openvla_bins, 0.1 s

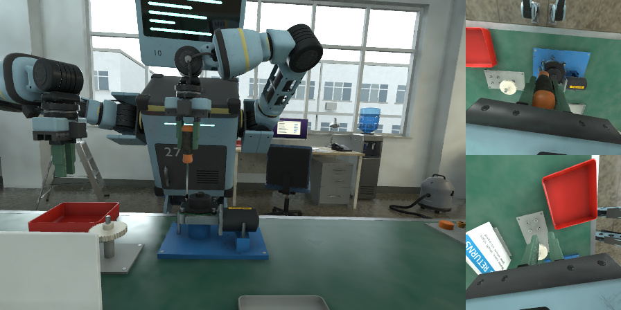R -389 35 546, -4 99 14, -3 -14 99, 19. L -120 -28 629, -4 99 15, 99 6 -10, 29. Base. Camera 318, 4 -99 -15

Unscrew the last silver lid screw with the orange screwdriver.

128 128 128 128 128 128 44 128 128 129 129 84 123 1 128 128 128
